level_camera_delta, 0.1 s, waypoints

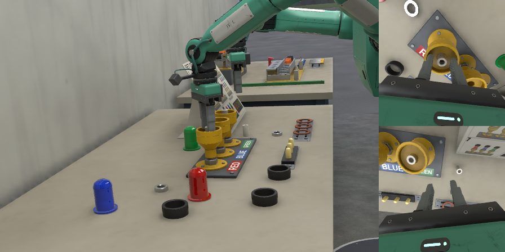R 139 261 1589, 0 100 0, -3 0 100, 34. L 26 314 1315, 0 100 -1, -34 1 94, 34. Base. Camera 442, -2 23 97, 100 8 0

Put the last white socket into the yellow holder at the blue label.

R500500500 L501474500501500500500
